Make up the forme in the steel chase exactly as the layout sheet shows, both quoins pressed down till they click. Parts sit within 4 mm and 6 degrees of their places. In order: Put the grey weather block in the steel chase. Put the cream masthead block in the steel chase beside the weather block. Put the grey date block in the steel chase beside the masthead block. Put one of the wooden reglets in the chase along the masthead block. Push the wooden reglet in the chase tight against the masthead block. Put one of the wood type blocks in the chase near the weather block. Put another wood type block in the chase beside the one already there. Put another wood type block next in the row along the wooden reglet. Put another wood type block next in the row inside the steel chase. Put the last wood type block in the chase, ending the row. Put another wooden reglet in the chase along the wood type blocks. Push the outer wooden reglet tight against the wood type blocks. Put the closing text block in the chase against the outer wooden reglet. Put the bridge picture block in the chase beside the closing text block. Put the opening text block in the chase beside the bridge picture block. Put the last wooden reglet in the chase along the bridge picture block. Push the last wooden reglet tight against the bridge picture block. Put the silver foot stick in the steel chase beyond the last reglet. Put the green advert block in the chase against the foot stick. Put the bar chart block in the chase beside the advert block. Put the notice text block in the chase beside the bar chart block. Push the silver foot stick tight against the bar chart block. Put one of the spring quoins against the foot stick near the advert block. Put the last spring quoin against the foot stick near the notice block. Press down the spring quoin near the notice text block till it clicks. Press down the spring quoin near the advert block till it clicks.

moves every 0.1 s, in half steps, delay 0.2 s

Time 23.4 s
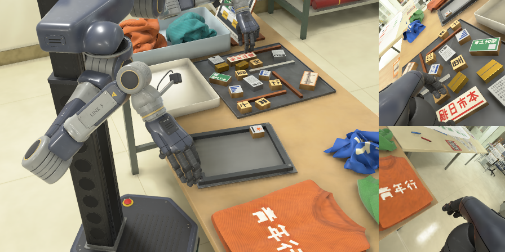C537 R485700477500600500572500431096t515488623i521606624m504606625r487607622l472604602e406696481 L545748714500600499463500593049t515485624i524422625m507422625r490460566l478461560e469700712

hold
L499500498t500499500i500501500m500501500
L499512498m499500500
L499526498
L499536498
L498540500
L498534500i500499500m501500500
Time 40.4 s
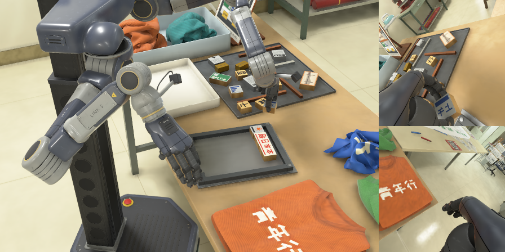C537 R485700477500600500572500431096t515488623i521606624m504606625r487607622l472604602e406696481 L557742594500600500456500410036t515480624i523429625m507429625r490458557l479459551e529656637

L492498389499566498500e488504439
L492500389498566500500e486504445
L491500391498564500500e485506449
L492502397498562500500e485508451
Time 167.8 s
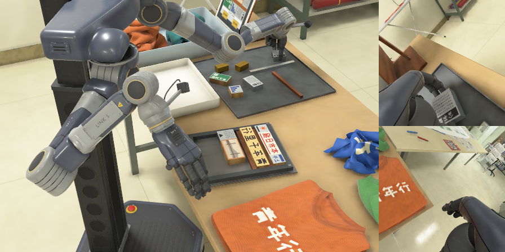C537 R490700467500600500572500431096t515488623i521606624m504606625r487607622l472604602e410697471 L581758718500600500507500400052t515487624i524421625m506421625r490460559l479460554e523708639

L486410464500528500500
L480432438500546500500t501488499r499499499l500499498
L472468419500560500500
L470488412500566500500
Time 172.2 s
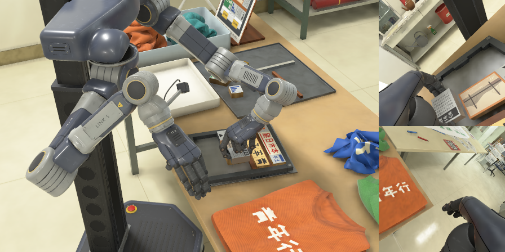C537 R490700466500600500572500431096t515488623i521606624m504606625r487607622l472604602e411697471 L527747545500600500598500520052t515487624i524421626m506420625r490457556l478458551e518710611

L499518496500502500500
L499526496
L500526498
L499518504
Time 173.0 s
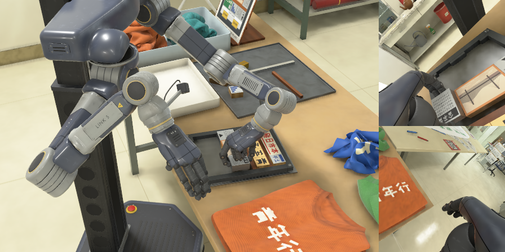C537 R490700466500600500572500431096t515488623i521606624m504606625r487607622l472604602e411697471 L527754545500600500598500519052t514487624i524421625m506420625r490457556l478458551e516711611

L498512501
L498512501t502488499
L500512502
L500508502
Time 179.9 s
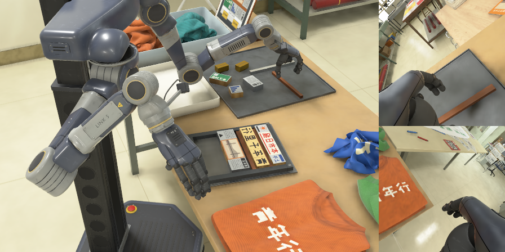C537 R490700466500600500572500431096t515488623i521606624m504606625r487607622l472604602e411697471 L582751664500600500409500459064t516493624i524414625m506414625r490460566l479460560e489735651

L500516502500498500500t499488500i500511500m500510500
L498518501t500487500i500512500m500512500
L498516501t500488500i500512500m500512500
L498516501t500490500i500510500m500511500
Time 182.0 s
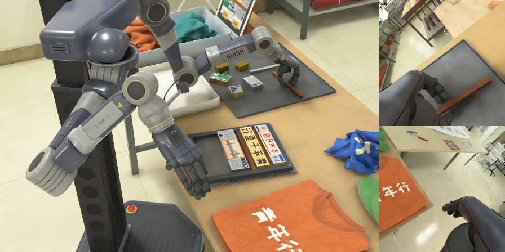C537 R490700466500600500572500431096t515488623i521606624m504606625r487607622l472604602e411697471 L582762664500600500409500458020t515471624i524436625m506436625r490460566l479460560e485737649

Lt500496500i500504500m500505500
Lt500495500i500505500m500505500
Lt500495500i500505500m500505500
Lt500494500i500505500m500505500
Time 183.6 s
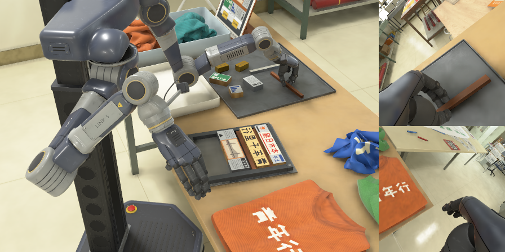C537 R490700466500600500572500431096t515488623i521606624m504606625r487607622l472604602e411697471 L582761664500600500409499458008t515466624i524444625m506444626r490460560l479460554e485737649

L494420490
L485416468497502505500e536482515
L472436436491506519500r499499499l500499499
L460464410487508530500
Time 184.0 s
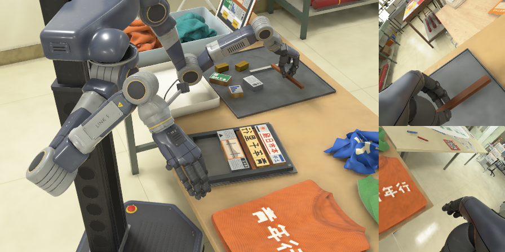C537 R490700466500600500572500431096t515488623i521606624m504606625r487607622l472604602e411697471 L581747661498600499409498459008t515466624i524444625m506444626r490459557l479460552e490735651

L455486397486508534500
L451498396488508532500r500498499l500499499
L449502395489508528500
L454500409491506522500
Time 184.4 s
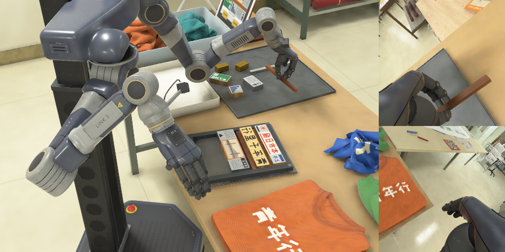C537 R490700466500600500572500431096t515488623i521606624m504606625r487607622l472604602e411697471 L570742639476597491410474465008t515466624i524444625m506444626r490458556l478458551e498732648

L462500435494504515500
L470500452496504509500
L473500457496504507500e506494510
L474498455496504507500e517480549
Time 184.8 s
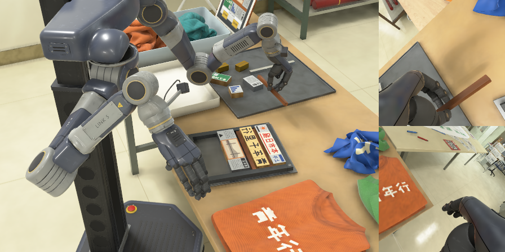C537 R490700466500600500572500431096t515488623i521606624m504606625r487607622l472604602e411697471 L561742623464592488412462470008t515466624i524444625m506444626r490457556l478458551e499732643

L460498437496504507500e525470568
L442502416499504506500e527468552
L430502407500506502500e525474524
L424500404499508496500e526480502
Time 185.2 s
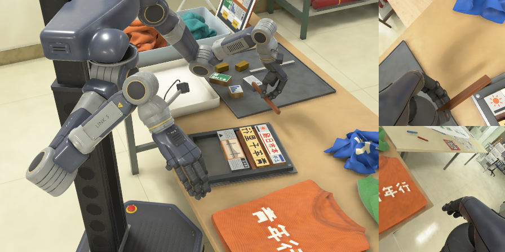C537 R490700466500600500572500431096t515488623i521606624m504606625r487607622l472604602e411697471 L552742608459591488413458474008t515466624i524444625m506444626r490457556l478458551e504726654

L422498405500508490500e529480489
L419498409504506484500e536474478
L414498412505506481500e549462468
L411498415504506474500e565444452
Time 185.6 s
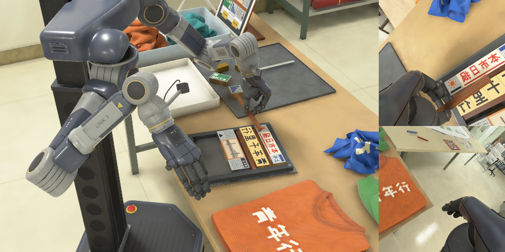C537 R490700466500600500572500431096t515488623i521606624m504606625r487607622l472604602e411697471 L535742587466594492409465478008t515466624i524444625m506444626r490457556l478458551e510721652

L411498417505506470500e578420424
L411500417506506468500e577398387
L419510425505506470500e548408368
L431524436504506474500e515434370
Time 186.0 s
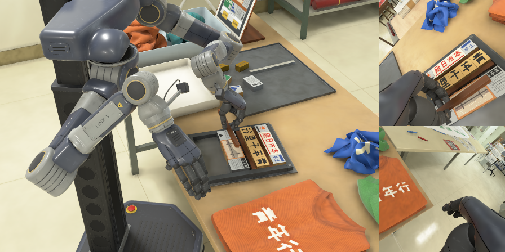C537 R490700466500600500572500431096t515488623i521606624m504606625r487607622l472604602e411697471 L517743568488599498403488482008t515466624i524444625m506444626r490457556l478458551e526704634

L457530463502502484500e502460416
L486530488499500496500e501478469
L500520502e505486497
hold
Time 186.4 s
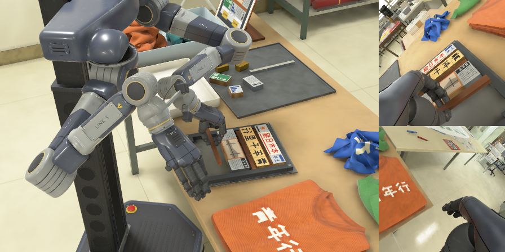C537 R490700466500600500572500431096t515488623i521606624m504606625r487607622l472604602e411696471 L507749559501600501401501484008t515466624i524444625m506444626r490457556l478458551e528694615

Lt500488496m500506497
hold
L498500500498500500500
L498512500492500498500e503494503
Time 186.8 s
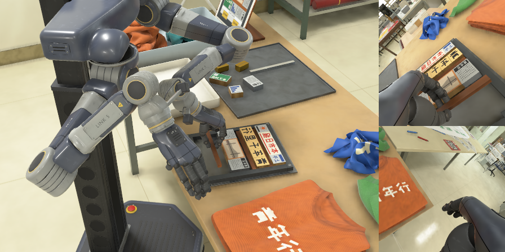C537 R490700466500600500572500431096t515488623i521606624m504606625r487607622l472604602e411697471 L508750559500600500401500484008t515466624i524444625m506444626r490457556l478458551e528693615

L498526501486500499500e506488508
L500534502488500499500e504494507
L499534504494500499500
L499522506
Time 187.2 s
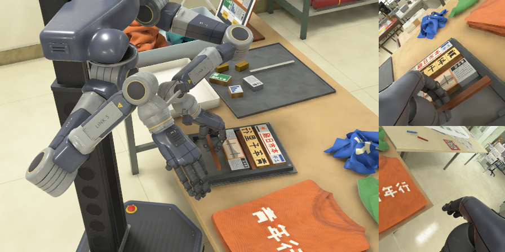C537 R490700466500600500572500431096t515488623i521606624m504606625r487607622l472604602e411697471 L508755559501600493401500484008t515466624i524444625m506444625r490457556l478458551e529692616

L496508509
L496504507502500500500
L499506504506500501500
L500508500508500502500
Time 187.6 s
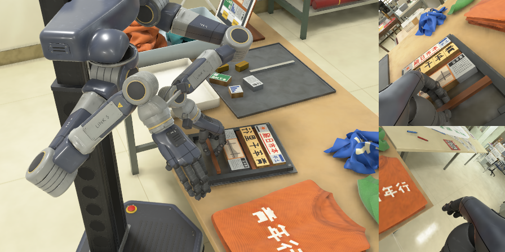C537 R490700466500600500572500431096t515488623i521606624m504606625r487607622l472604602e411697471 L507759560501600493401500484008t515466624i524444625m506444625r490457556l478458551e528693617

L499508498508500502500
L499508498506500501500
L498506500504500499500
hold
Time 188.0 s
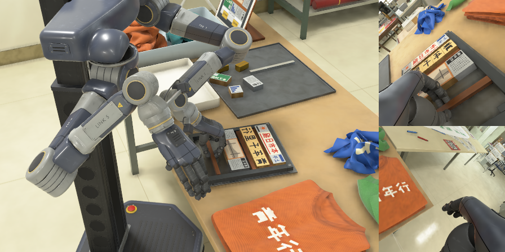C537 R490700466500600500572500431096t515488623i521606624m504606625r487607622l472604602e411697471 L507761560500600499401500484008t515466624i524444625m506444625r490457556l478458551e528694615

hold
L498502501500496500500t501490497i499505498m500505498
L498500501500494500500t500496499i499502499m500502499
L498500501501496494500t500501500i500499500m500499500
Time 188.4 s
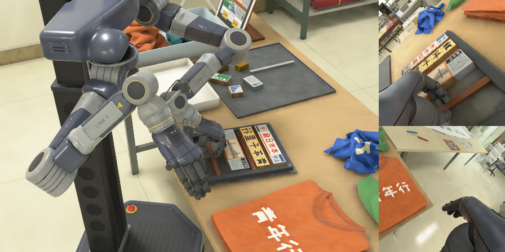C537 R490700466500600500572500431096t515488623i521606624m504606625r487607622l472604602e411697471 L507761560500600500402500482007t515466624i524444625m507444625r490457556l478458551e527695614

L498498501504498484500t500502500i500498500m500498500
L496498501506500477500t500503500i500497500m500497500
L498496501506500468500t500504500i500496500m500496500e479498450
L498496501506500466500t501512500i500488500m500488500r500501502l500501501e478486439
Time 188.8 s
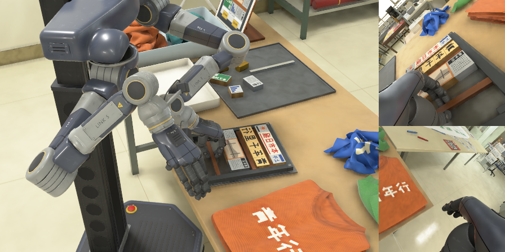C537 R490700466500600500572500431096t515488623i521606624m504606625r487607622l472604602e411697471 L507760559511599502402511481012t514469624i524442625m507441626r490457556l478458551e525695609

L498496501506500466500t501521499i500481500m500481499r500502506l501502505e474460422
L498494501508500467500t501525499i500482500m500482500r500502504l501503505e463440407
L498494501508500467500t501525499r500503504l501502505e454442411
L505496503505500472500t501522499i500495500r500502503l500500503e460460437
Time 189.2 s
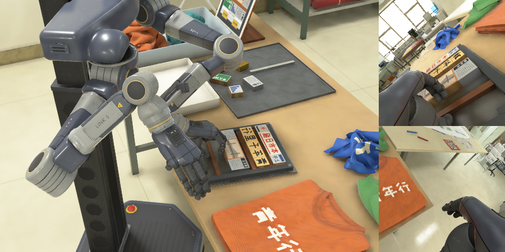C537 R490700466500600500572500431096t515488623i521606624m504606625r487607622l472604602e411697471 L508759560535593507408536482042t515480623i524424625m507424625r490459560l479460555e519687593

L517498506502500482500t501519499r500501503l500500503
L525502508502498490500t503514499r500500502e496492493
L531506509t502509500r500500502e504490501
L535508510t502503501l500500501
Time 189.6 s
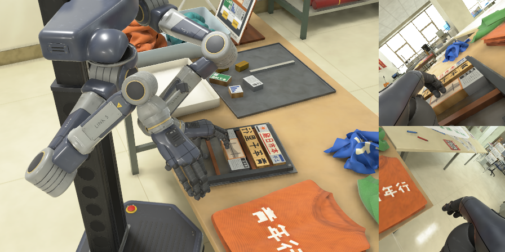C537 R490700466500600500572500431096t515488623i521606624m504606625r487607622l472604602e411697471 L511756560548587509415549483064t515498622i524419625m507419626r490461564l478461558e514681585

L535508510t501499501r500499501
L533510510t501496501r500499501
L530508511503500497500t500494501r500499501
L522506509t500494501
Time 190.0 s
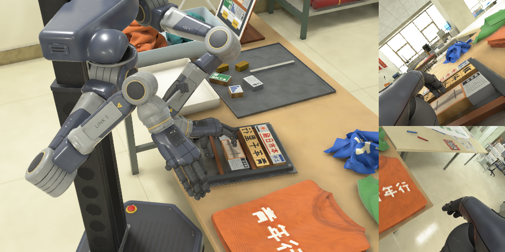C537 R490700466500600500572500431096t515488623i521606624m504606625r487607622l472604602e411697471 L518756561548587509414549482063t517497623i524419625m507419626r490460565l478461559e518678588

L515506508t499494501
L511504507t499494500
L511504507t499494500
Lt498494500
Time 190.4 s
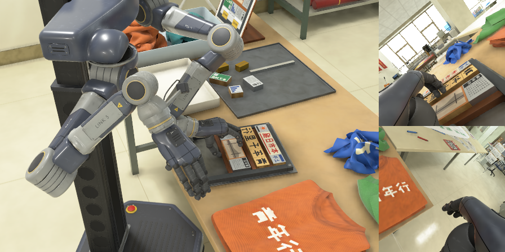C537 R490700466500600500572500431096t515488623i521606624m504606625r487607622l472604602e411696471 L521756562548587509415549483057t517491624i524419625m507419626r490460566l478461559e519677589

hold
Lt498495501
hold
hold
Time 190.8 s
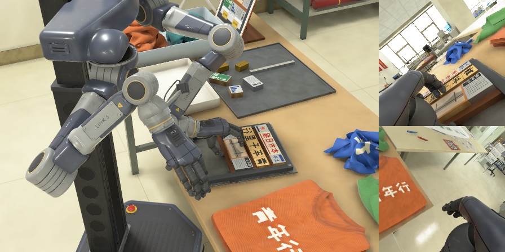C537 R490700466500600500572500431096t515488623i521606624m504606625r487607622l472604602e411696471 L522757562549587509415550483055t516489624i524419625m507419626r490460566l478461559e519677590

L497502503
L491504502t497496500
L485504501
L484498500500500500500e492498490
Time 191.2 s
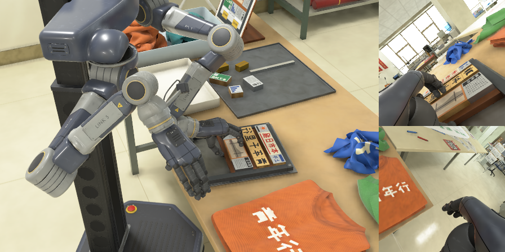C537 R490700466500600500572500431096t515488623i521606624m504606625r487607622l472604602e411696471 L521757562549587510415550483052t516486624i524419625m507419626r490460566l478461559e519678589

L487484501499500504500t499501500
L496466501497500512500t501502500
L504448507493498527500t501503500
Re500502500 L516438520490494541500e558426584
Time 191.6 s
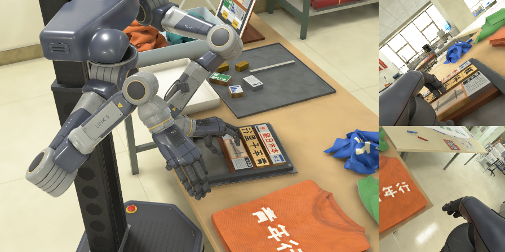C537 R490700466500600500572500431096t515488623i521606624m504606625r487607622l472604602e411696471 L519753562545589509413546482051t514485624i524419625m507419626r490460566l478461559e520675590

L537446552491482539500e558432611
L554464583493470527500t501501500e549456623
L561482597494464515500e536470618
L564494602496462507500e521480608
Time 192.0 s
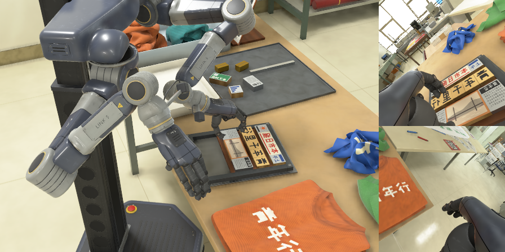C537 R490700466500600500572500431096t515488623i521606624m504606625r487607622l472604602e411697471 L526743572519598507407520468053t515487624i524419625m507419626r490460566l478461559e532662613

L563500606497460503500e511486601
L561500605497460503500e504484604
L561498607497460503500e495484599
L558500609497460503500e487486596
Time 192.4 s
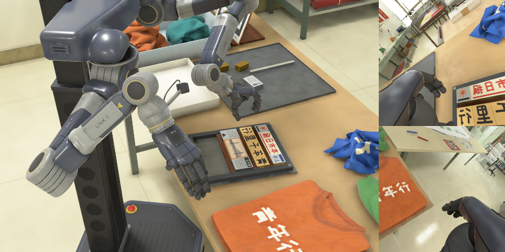C537 R490700466500600500572500431096t515488623i521606624m504606625r487607622l472604602e411697471 L540742595512599508420515441053t515487624i524419625m507419626r490460566l478461559e535658637

L556500610497460503500e480488590
L553498612497460503500e475488587
L552498611498460501500e473492580
L549498613498458501500e471492571
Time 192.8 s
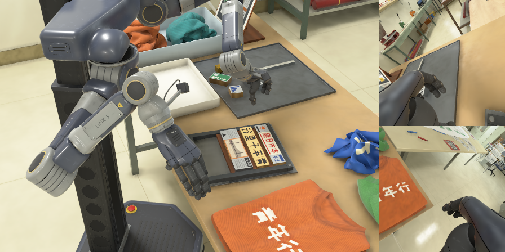C537 R490700466500600500572500431096t515488623i521606624m504606625r487607622l472604602e411697471 L553742619506599509442511419053t515487624i524419625m507419626r490460566l478461559e531654658

L544500616496458501500e468496564
L540500617496458501500e467498560
L533498619496458501500e467500554
L529498620496456501500e468504548
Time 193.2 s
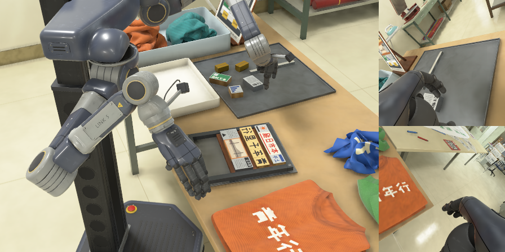C537 R490700466500600500572500431096t515488623i521606624m504606625r487607622l472604602e411697471 L563742645502600507471507405053t515487624i524419625m507419626r490460566l478461559e524653674

L523498621496456501500e469508544
L519500620496456499500e473508537
L516500621496456499500e476512531
L515502619496458499500e482518524
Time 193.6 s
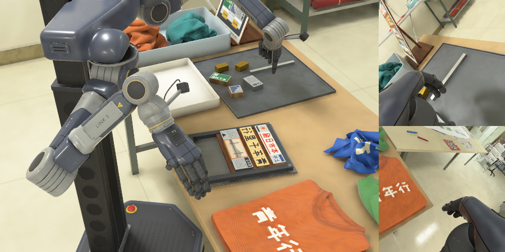C537 R490700466500600500572500431096t515488623i521606624m504606625r487607622l472604602e411697471 L569742671500600503505503400053t515487624i524419625m507419626r490460566l478461559e516654684

L514516606497462497500
L511530585497470497500
L505536548498482500500
L501534515
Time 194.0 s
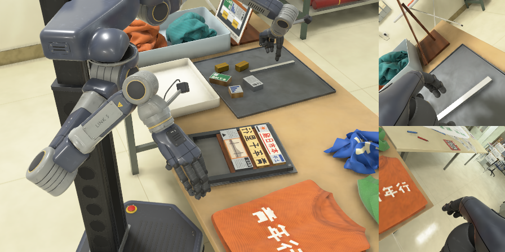C537 R490700467500600500572500431096t515488623i521606624m504606625r487607622l472604602e411697471 L572746695500600499533500406053t515487624i524419625m507419626r490460566l478461559e514661688

L499520498
L499504498
hold
hold
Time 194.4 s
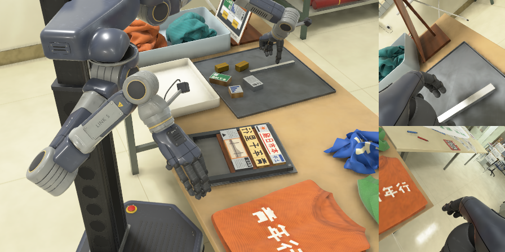C537 R490700466500600500572500431096t515488623i521606624m504606625r487607622l472604602e411697471 L573751696500600500536500407053t515487624i524419625m507419626r490460566l478461559e515665688

L498508500t500495500i500504500m500505500
L498518500t500488500i500512500m500513500
L498522500t500488500i500512500e506508493
L498522500500500498500t500496500i500502500m499502499
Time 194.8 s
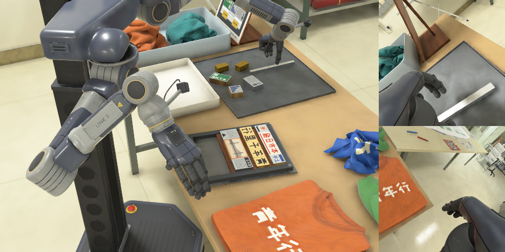C537 R490700467500600500572500431096t515488623i521606624m504606625r487607622l472604602e411697471 L572753696500600500536500407044t515483624i524424625m507425626r490460566l478461559e515666687

L498520500t501487498i499506499m499506498r500500498l501500498
L498520500t499500500i500501500m500501500r500500501l501500500
L498516500t500491498i499507499m500507499r500500499l500500499
L498514500t499503501i500500501m500499501r500500501l500500501
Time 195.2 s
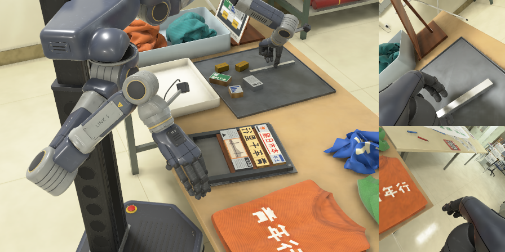C537 R490700467500600500572500431096t515488623i521606624m504606625r487607622l472604602e411697471 L573758696500600500536500407024t516471624i523432625m506433625r490460565l479461558e516668686

L498512501
L498510501t500504501
L500508500
L500506500
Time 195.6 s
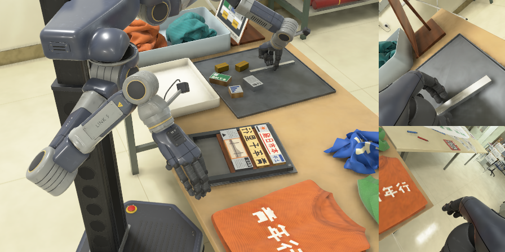C537 R490700467500600500572500431096t515488623i521606624m504606625r487607622l472604602e411697471 L572761696500600500536500407027t515474624i523432626m506432625r490460566l479461559e516671686

hold
L498504500500500500500
Li501500499
hold
Lt500496500i500505500m500504500
Lt500495500i500504500m500505500
Li500504500m500505500
